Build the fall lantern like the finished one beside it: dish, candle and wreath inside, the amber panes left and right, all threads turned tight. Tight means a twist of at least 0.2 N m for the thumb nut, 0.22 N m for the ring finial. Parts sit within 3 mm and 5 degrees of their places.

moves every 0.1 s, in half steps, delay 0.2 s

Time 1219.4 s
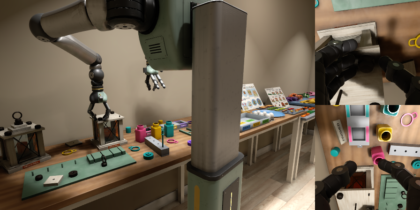C512 R488531540500600500563500422030t500476645i523602629m500523646r477601631e555431555 L418564488499600501408500460033t500525645i523477647m500475646r477477646e397461424

L507500502500416500500t500501500i500499500m500502500r500499500
L507502502500418500500r500498501
L504506501500448500500
L502506499
L501504498t500502501
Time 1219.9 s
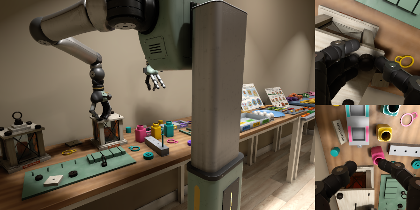C512 R488531540500600500563500422030t500476645i523602629m500523646r477601631e555431555 L419563488500600501448500414026t500522644i523479646m500478646r477478646e397466424

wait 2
L501498498i500499500
hold
L501496498r500499500
hold
L501498498
hold
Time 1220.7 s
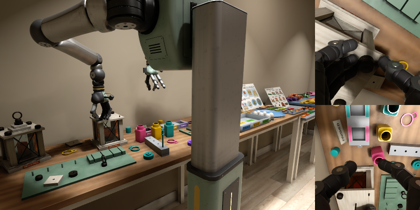C512 R488531540500600500563500422030t500476645i523602629m500523646r477601631e555431555 L419564488500600501451500413029t500524645i523477646m500478646r477478647e397466424

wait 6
Lt500496500i500503500m500503500r500504500
Lt500495500i500505500m500504500r500505500
Lt500495500r500505500
Lt500495500i500505500m500504500r500505500
Lt500495500i500505500m500504500r500505500
Lt500495500i500505500m500499500r500505500
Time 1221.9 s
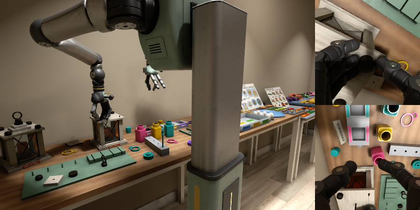C512 R488531540500600500563500422030t500476645i523602629m500523646r477601631e555431555 L419564488500600501451500413022t500520645i523481646m500481646r477482647e397466424

Lt500495500i500505500m500499500r500505500
Lt500501500i500505500r500502500
Lt500501500i500505500r500500499
Li500505500r500500499
Li500505500
